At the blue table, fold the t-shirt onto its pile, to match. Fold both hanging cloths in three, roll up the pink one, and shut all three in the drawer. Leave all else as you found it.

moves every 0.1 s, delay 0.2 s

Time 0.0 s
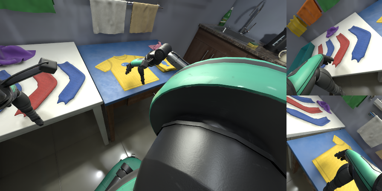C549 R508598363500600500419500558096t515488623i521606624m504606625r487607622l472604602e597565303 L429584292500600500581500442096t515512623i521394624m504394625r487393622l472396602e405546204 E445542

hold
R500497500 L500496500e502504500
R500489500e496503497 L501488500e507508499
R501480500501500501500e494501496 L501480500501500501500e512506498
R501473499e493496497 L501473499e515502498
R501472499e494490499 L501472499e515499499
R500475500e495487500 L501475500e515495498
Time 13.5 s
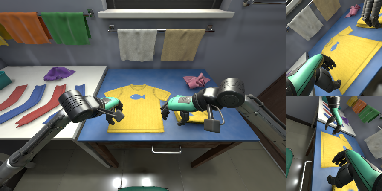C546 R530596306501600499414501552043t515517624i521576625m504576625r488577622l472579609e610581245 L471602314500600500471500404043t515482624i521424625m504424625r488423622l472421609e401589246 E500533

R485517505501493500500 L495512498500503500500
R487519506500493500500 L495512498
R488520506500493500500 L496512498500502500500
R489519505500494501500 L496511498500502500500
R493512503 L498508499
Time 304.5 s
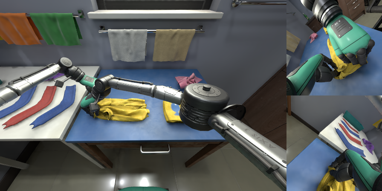C546 R440613326500600500400500503000t514536624i522550626m502550625r487547622l473549609e539554291 L436611354500600500400500496000t517453624i523438626m502451625r488452622l472450609e399553276 E500533

R505487500 L507489500
R507486499 L509488500e499492502
R509485499 L511486499
R512483498 L513485499
R514482499 L516483499
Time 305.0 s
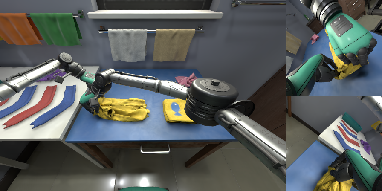C546 R442607326500600500400500503000t514536624i522550626m502550625r487547622l473549609e542551293 L439606354500600500400500496000t517453624i523438626m502451625r488452622l472450609e398551276 E500533

R517483498e519489504 L519484499
R519484499 L519484499500499500500
R519486499 L520487499
R519489499 L520489499500499500500
R519491499 L520492500
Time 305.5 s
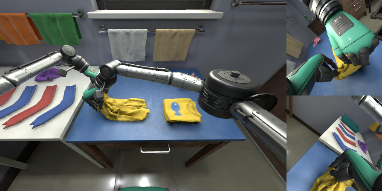C546 R449598325500600500400500503000t514536624i522550626m502550625r487547622l473549609e552546295 L447598354500600500400500496000t517453624i523438626m502451625r488452622l472450609e399548277 E500533

R519492499 L520493500
R520493499 L521495499500499500500
R521494499 L521495499
R522496499e521496498 L522496499
R522496499 L523496499
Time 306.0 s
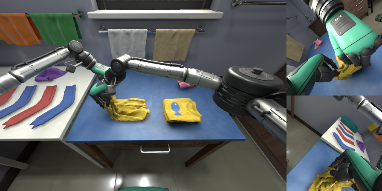C546 R460593325500600500400500503000t514536624i522550626m502550625r487547622l473549609e562545295 L458593354500600500400500494000t517453624i523438626m502451625r488452622l472450609e401547280 E500533

R521497499 L522497499500499500500
R521498499 L522498499
R521500499 L521500499e507497506
R522502499 L522502499501500500500
R522504499 L522503500501499500500
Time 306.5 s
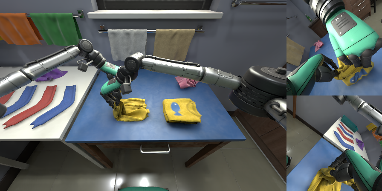C546 R470591324500600500400500503000t514536624i522550626m502550625r487547622l473549609e572544294 L469591353500600500400500493000t517453624i523438626m502451625r488452622l472450609e405547283 E500533

R522505499 L522505499
R521506499e518500493 L521507499
R520507499 L520508499500499500500
R519507499 L519507499
R517509499 L517508499
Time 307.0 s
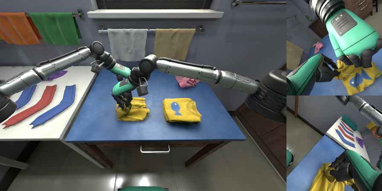C546 R482593324500600500400500503000t514536624i522550626m502550625r487547622l473549609e582545291 L481593353500600500400500492000t517453624i523438626m502451625r488452622l472450609e410547285 E500533

R515507500 L514507500
R513507499 L513507500
R512507499 L512507499500499500500
R511507499 L511507499
R511507500 L510507499
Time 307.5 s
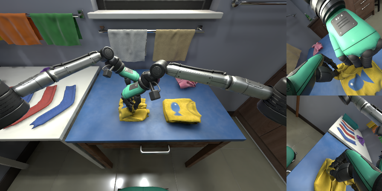C546 R490597323500600500400500503000t514536624i522550626m502550625r487547622l473549609e589547288 L489597353500600500400500491000t517453624i523438626m502451625r488452622l472450609e415549288 E500533

R510508500 L510507500
R509508500 L509507500
R507508499 L508507499501499500500
R506508500 L506508499
R505508500 L505508499
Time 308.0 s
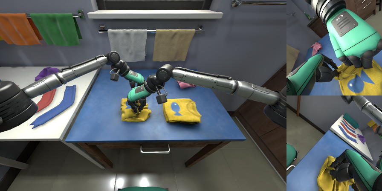C546 R495601323500600500400500503000t514536624i522550626m502550625r487547622l473549609e592549285 L494601353500600500400500490000t517453624i523438626m502451625r488452622l472450609e418551289 E500533

L503505500
hold
hold
R500499499
hold
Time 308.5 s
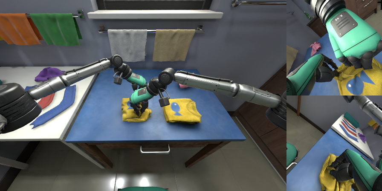C546 R497604323500600500400500503000t514536624i522550626m502550625r487547622l473549609e594550284 L496604353500600500401500489000t517453624i523438626m502451625r488452622l472450609e419552289 E500533

hold
R500500500
hold
R501502500 L501502499
R501505500 L503505499
R502507500 L505507499
R502508500e501499500 L505507500
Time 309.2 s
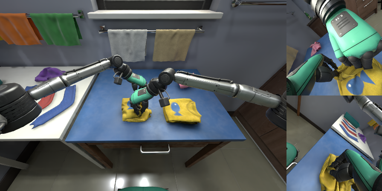C546 R497605323500600500400500503000t514536624i522550626m502550625r487547622l473549609e594550284 L496605353500600500401500489000t517453624i523438626m502451625r488452622l472450609e419552289 E500533

R502507500 L504507499
R501505500 L503506499
R501503499 L502504499
Le501497501
hold
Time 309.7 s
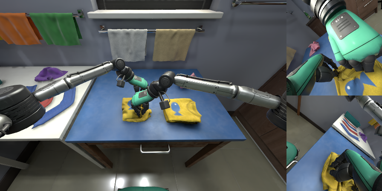C546 R498608323500600500400500503000t514536624i522550626m502550625r487547622l473549609e594551284 L499608353500600500401500489000t517453624i523438626m502451625r488452622l472450609e421554289 E500533

hold
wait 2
R501499500t506538481 L501499500t503467481
R502499500t504527489i498487494m503495497r500506501l498505501 L502499500t501479489i498516494m502503497r500496500l499494501
R503499500t502504498i499508501m502510500r499516501l498513501 L504499500t499505498i498501498m502489500r499485501l498486501
R504500500t500487500i499518500m501515500r499525501l499522500 L504499500t498523501i498491499m501480501r499480501l500480500
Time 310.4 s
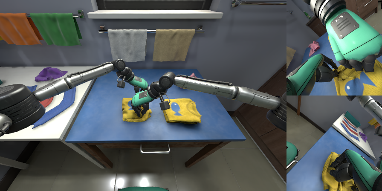C546 R498609323500600500400500503000t514536624i522550626m502550625r487547622l473549609e594551284 L499609353500600500401500489000t517453624i523439626m502451625r488452622l472450609e421553289 E500533

R504500500t500483500i498519499m501519500r500517500 L504499500t498527501i498490499m501479500r500482500l501484500
R505499500t500484501i498516499m501514500r501508498l501510499 L504499500t498523501m501486500
R504499499t500494500i499507499m501507500r501503499l501505499 L505499500t499508500i500497500m501495500r501495499l501495500
R505499499t500499500i500501500 L505499500t500501500
R505499500 L505499500m500501500
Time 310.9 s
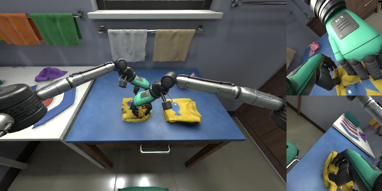C546 R500608323500600500400500503032t515523624i521570625m504570625r487570622l471571610e596551283 L501608353500600500401500489034t515477624i521429625m504429625r487430622l472428610e422553290 E500533

R505499500 L504499500t500499500
R504500500 L504499499
R503500500 L504499499
R503499500 L504499500
R503499500 L503500500
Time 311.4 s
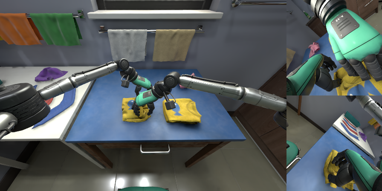C546 R503608323500600500400500503035t515522624i521571625m504572625r487572622l472574609e597551282 L503608353500600500401500489035t515478624i521428625m504428625r488428622l473426610e424553291 E500533

hold
hold
L500499500
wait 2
R501495499 L503495500
R502491499 L506490500
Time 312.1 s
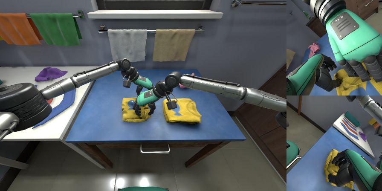C546 R504608324500600500400500503035t515522624i521571625m504572625r487572622l472574609e598551281 L504608353500600500401500489035t515478624i521428625m504428625r488428622l473426610e425553291 E500533

R503488499 L506487500
R504488500 L505488500
R504488500 L503489500
R504488499 L502489501
R505489498 L501489501
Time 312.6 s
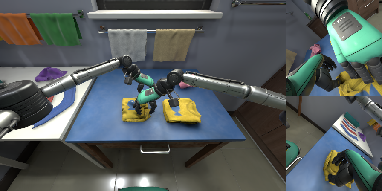C546 R505604323500600500400500503035t515522624i521571625m504572625r487572622l472574609e599549281 L506604353500600500401500489035t515478624i521428625m504428625r488428622l473426610e426551292 E500533

R505490499 L501490500
R506491499 L499491500
R506491499 L496492501
R507491498 L492492501
R508491498 L489492500499501500500
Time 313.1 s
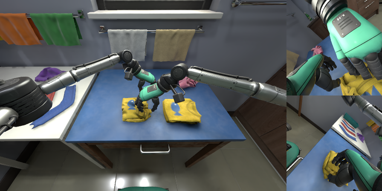C546 R507599323500600500400500503035t515522624i521571625m504572625r487572622l472574609e601547280 L507599353500600501401500489035t515478624i521428625m504428625r488428622l473426610e426549292 E500533

R509491498 L484492501e490494498
R509491498 L481492502
R510491497 L477492501500501500500
R511491497 L474493500
R512492497e509493493 L471493501500501500500
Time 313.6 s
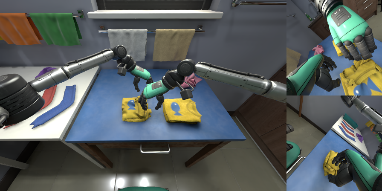C546 R511595322500600500400500503035t515522624i521571625m504572625r487572622l472574609e605546277 L501595354500600500401500490035t515478624i521428625m504428625r488428622l473426610e422547291 E500533

R512492496 L468494501500502500500
R512492496 L465494501
R513492496 L462495501500502500500
R514493496 L459494502e482495491
R515494496 L457495502499502500500
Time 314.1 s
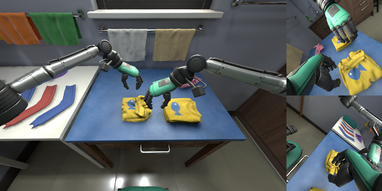C546 R517590320500600500400500503035t515522624i521571625m504572625r487572622l472574609e609543273 L485591354500600500400500493035t515478624i521428625m504428625r488428622l473426610e413547287 E500533

R516494496 L455495502
R515494496 L457497501499502501500
R510496497 L471497501
L489498500500501500500
hold
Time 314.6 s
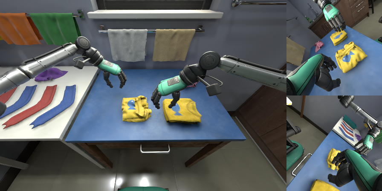C546 R525587318500600500400500503035t515522624i521571625m504572625r487572622l472574609e614542268 L464589355500600500400500495035t515478624i521428625m504428625r488428622l473426610e404546282 E500533

hold
hold
R490500500500500499500t500496500i500505500m500504500r500505500l500505500 L503501499t500504500i500495500m500496500r500496500l500495500
R480501500501499499500 L506502497500499499500
R474502500 L508504497500499498500
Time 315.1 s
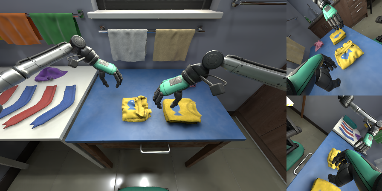C546 R526587318500600499400500503035t515522624i521571625m504572625r487572622l472574609e614542268 L461589355500600500400500496035t515478624i521428625m504428625r488428622l473426610e404546282 E500533

R475503500500499499500 L508504497500499498500i500499500
R476503500500499499500 L508504497500499498500m500499500
R477503500500499499500e483497516 L508503497500499498500
R477503500500499499500 L507504497500499498500
R478503500500499498500 L507504498500499498500
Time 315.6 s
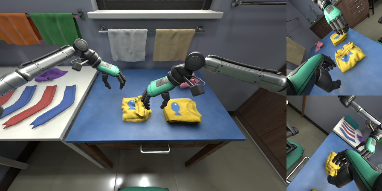C546 R513588318502600500400502501043t515518624i521576625m504576625r487577622l472579609e607543275 L465591354503600500400503494043t515482624i521424625m504424625r488424622l473421610e403547281 E500533

R479504500500499498500 L506505498500499498500
R480505500 L507504497501499498500
R481505500501498499500 L507505497501499498500
R482505500501498499500 L506505497500499498500e498500499
R483505500500498498500 L506505498500499498500
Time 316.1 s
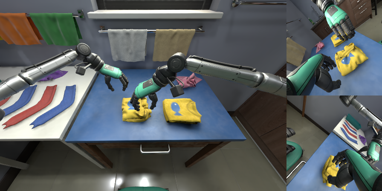C546 R503591319505600499400505500043t515518624i521576625m504576625r487577622l472579609e599542282 L468593353506600501400506493043t515482624i521424625m504424625r488424622l473421610e403549281 E500533

R484506501 L505504498500499498500
R484505501500499498500 L505505497500499498500
R485506500501499498500 L505505497500499498500
R486506500501498498500 L505506498500499498500
R487507501 L504506498500499498500
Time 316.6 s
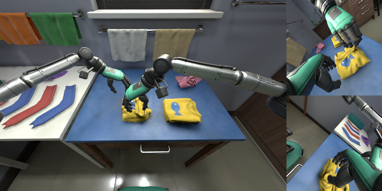C546 R495593319508600500400508497043t515518624i521576625m504576625r487577622l472579609e591543287 L471596352509600501401509491043t515482624i521424625m504424625r488424622l473421610e402550280 E500533

R488507501500499499500e487499506 L504506498501500498500
R488508500500499498500 L504506498501499498500
R488508500500498498500 L504507497500499498500
R489509501500498497500 L504507497500499498500
R489509501501498498500 L504507498500499498500
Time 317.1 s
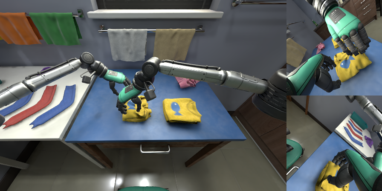C546 R489597319511599500401511495043t515518624i521576625m504576625r487577622l472579609e584543290 L474599351513599502401513490043t515482624i521424625m504424625r488424622l473421610e402552279 E500533

R490509501501498498500 L504507498500499498500
R491510501501499498500 L503508498500500498500
R491511501500499497500 L503508498501500498500
R492511501500498497500 L503508498501499498500
R493510501500498497500 L503508498500499498500
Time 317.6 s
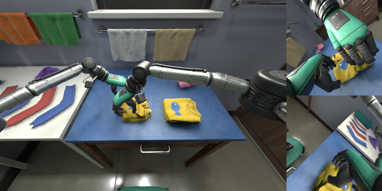C546 R483602320516599501402516492043t515518624i521576625m504576625r487577622l472579609e577545293 L476603350516599502402516489043t515482624i521424625m504424625r488424622l473421610e402555278 E500533

R496506501 L502505499500499498500
hold
hold
hold
hold
hold
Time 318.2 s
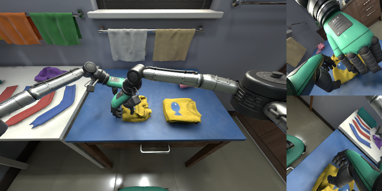C546 R481606321519598501402519490043t515518624i521576625m504576625r487577622l472579609e572546294 L477606349519598502403519487043t515482624i521424625m504424625r488424622l473421610e401557277 E500533

L499500499
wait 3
R499503501500499500500 L497503501500502500500
R498506503 L495506501500503500500
R497508503500499500500 L494508502500503500500
R498508502 L496507502
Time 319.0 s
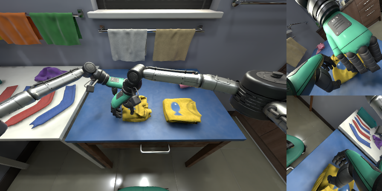C546 R481606321519598502402519489043t515518624i521576625m504576625r487577622l472579609e572546294 L476606349519598502403519488043t515482624i521424625m504424625r488424622l473421610e401557277 E500533

R499508501500499500500 L497507501
R499508500 L499507500
R499507500 L499507499
R499507500 L500507499
R500508500 L499507500
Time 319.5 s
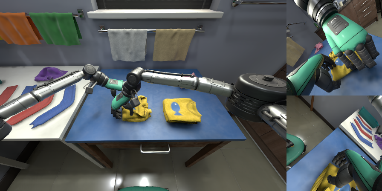C546 R480610322519598502403519488043t515518624i521576625m504576625r487577622l472579609e570549294 L474610350519598502402519491043t515482624i521424625m504424625r488424622l473421610e402559277 E500533

R500508499 L500507500
R500508499e500500500 L500507500
R500507499 L500507500
R500504500
hold
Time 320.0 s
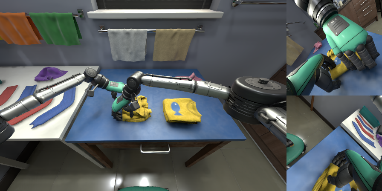C546 R480614322519598502403519488043t515518624i521576625m504576625r487577622l472579609e569550293 L474614350519598502402519491043t515482624i521424625m504424625r488424622l473421610e403560277 E500533

hold
R501502500500500500500t500504500i500498500m500497500r500496500l500496500 L502504500t500499500i500502500m500503500r500503500l500501500
R502502501t500506500i500496500m500495500r500494500l500494500 Lt500496500i500504500m500505500r500505500l500503500
R503502501500500501500l500494500 L503504500500501501500i500504500m500505500r500505500
R504502501t500504500i500496500m500495500r500494500l500494500 L504504500i500504500m500505500r500505500l500503500e502497502
R504501501t500504500i500496500m500495500r500494500l500494500 Lt500496500i500504500m500505500r500505500l500503500
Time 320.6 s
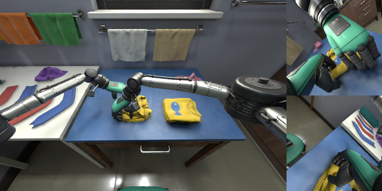C546 R480615322519598502403519488040t515519624i521575625m504574625r487575622l472577609e569550294 L474614350519598502402519491042t515482624i521425625m504425625r488425622l472422610e403561277 E500533

R504501501500500500500t500504500m500495500r500494500l500495500 L503503499i500504500m500505500r500505500l500503500
Rt500504500i500496500m500495500r500494500l501495500 L503503499499500501500t500497500i500504500m500505500r500505500l500504500
R503500500500500501500t500504500i500496500m500495500r500494500l501495500 L503503499t500496500i500504500m500505500r500505500l500504500
R503500501t500504500m500495500r500494500l500495500 L503503500i500504500m500505500r500505500l500504500
R503500501t500505500i500496500m500495500r500494499l500496500 L502503500500500501500t500496500i500504500m500505500r500505500l500505500
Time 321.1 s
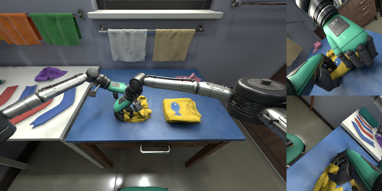C546 R481615322517598502402517488026t515526624i521568625m504566625r487564622l472567609e571551293 L475614350517599502402517491030t515478624i521431625m504434625r488434622l472427610e404559278 E500533

R502500501500500501500t500504500i500496500m500495500r500494499l500496500 L502502499t500496500i500504500m500505500r500505500l500505500
R502500500t500505500i500496500m500494500r500494500l500496500 L502502499t500496500i500504500m500505500r500505500l500506500
R502500500t500505500i500496501m500494500r500495500l500496500 L502503500500500501500t500496500i500504500m500506500r500505500l500506500
R502500501500500501500t500506500i500496500m500494499r500495500l500496500 L502503500500500502500t500495500i500504500m500506500r500505500l500506500
R503501501t500507500i500494500m500493499r500494500l500495500 L502503499t500495500i500504500m500506499r500505500l500506500
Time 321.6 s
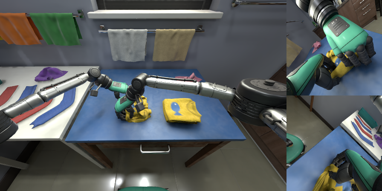C546 R482615322516599502402516488014t515531625i521563625m504559626r487555622l472560609e573551293 L477614350516599502402516491019t515473624i521437625m504441626r488442622l472435610e405559279 E500533

R503501501t500508499i500493499m500493499r500495500l500495500 L502503499t499495500i500505500m500506499r500505500l500506500
R503501501499500501500t500503499i500493500m500493499l500495500 L502503500499500501500t499494500i500505500m500506499r500505500l501506499
Ri500492499m500497498l500495500 L502504500499500502500t499493500i500505500m500506500r500505500l501507499
Ri500492499 Lt500492499i500506499m500506499l500506500
Ri500492498 L500504499t500496499i500506500
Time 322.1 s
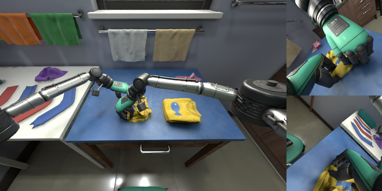C546 R483615323515599502402515488008t515533626i521557626m504554627r487548622l472552609e574551292 L478614350515599502402515491009t515469625i521442626m504447626r488450622l472445609e406559280 E500533

Rt501512497i499494498m500495498 Lt500492498i500502499m501503498
Rt502527490i498488494m500491496 Lt501478493i500509496m501507497
Rt505539482i498481491m501488494 Lt503464486i499516493m501510495
Rt505542479i498479489m501487493 Lt504457479i499521490m501513493
Lm502513493
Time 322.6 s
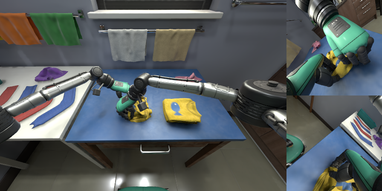C546 R484615323514599501402514488005t515533625i521552626m504553626r487548622l472549609e574552292 L479614350514599501401514491005t516467625i521445626m504450626r488454622l472451609e406559280 E500533

Li499522490
Ri498478489
hold
hold
Ri498477489
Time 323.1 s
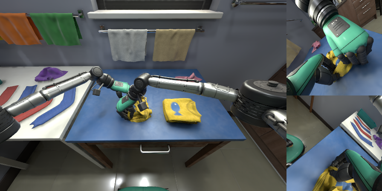C546 R484615323514599501402514488003t515535625i522553626m502553626r487548622l472549609e574552292 L478614350514599501401514491001t518463625i521445626m506449627r488454622l472451609e406559280 E500533

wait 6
R501498500500501501500 L500501499
R501494500500501502500 L501497499500501502500
R502491500500501502500 L502494499500501503500
R502489500500501502500 L502491499t501461479
R502488500500501502500 L503489499500501502500
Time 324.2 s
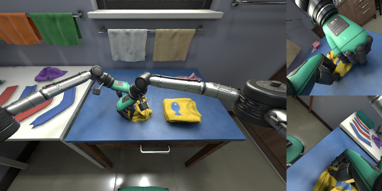C546 R484614322513599501402513488003t515535625i522553626m501553626r487548622l472549609e576551292 L479613350513599501401513491001t520463625i523445626m506450627r488454622l472451609e406558280 E500533

R502488500500502502500 L503488500500501502500
R502488500 L504488500
R502488500499501502500 L504488500499500502500
R502488500499501502500 L504487500500500502500
R503488500 L504487500500501502500
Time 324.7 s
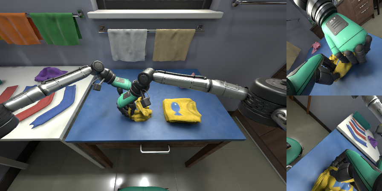C546 R485608322510599501401510491003t515535625i522553626m501553626r487548622l472549609e579550291 L480608350510600501401510493001t520463625i523444626m506450626r488454622l472451609e406556281 E500533

R504486500500501501500 L505487499500501502500
R504486499500501502500 L506486500
R504486499e507492498 L506486500500500502500
R504485500500501501500 L506485500
R505484500500501501500 L507484500500501502500
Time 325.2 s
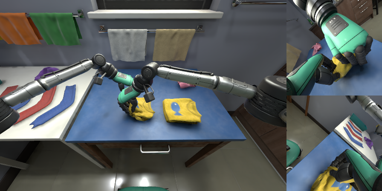C546 R486602322507600500401507492003t515535625i522553626m501553626r487548622l472549609e582548291 L482602350507600501400507493001t520463625i523444626m506450626r488454622l472451609e408553283 E500533

R505485499499501502500 L507485499
R505484500500501502500 L508484500e504489506
R506485500500501501500 L507484500500500501500e504489505
R504489500 L505490500
hold
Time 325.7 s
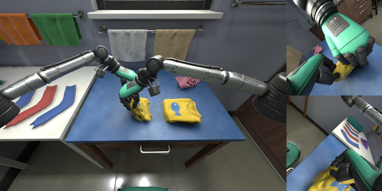C546 R488594322504600500400504494003t515535625i522553626m501553626r487548622l472549609e585545290 L486594350505600500400505494001t520463625i523444626m506450626r488454622l472451609e410549285 E500533

L500500500
hold
hold
Rt506540479
hold
hold
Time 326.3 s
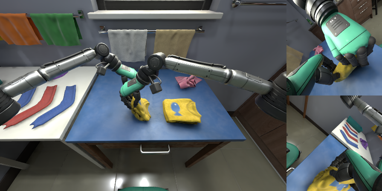C546 R489592323504600500400504494003t515535625i522553626m501553626r487548622l472549609e586544289 L487592350504600500400504494001t520463625i523444626m506450626r488454622l472451609e410547286 E500533

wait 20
R505493499500501501500 L505492499
R510486498 L510485498
R514482498500501501500 L514481498
R514482498500501501500 L514483498
R514483499500501501500 L513484498
R513484499500501501500 L513484498
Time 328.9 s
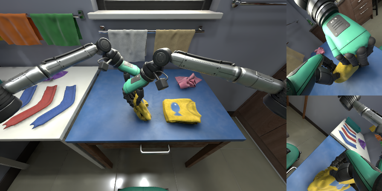C546 R492587322503600500400503495003t515535625i522553626m501553626r487548622l472549609e589543288 L490587350504600501400504494001t520463625i523444626m506450626r488454622l472451609e412546287 E500533

R513485498500501501500 L514485498
R514485498e512492494 L513485498
R514486498 L513486498
R514487498500501500500 L513487498e508491505
R513488498 L513488498
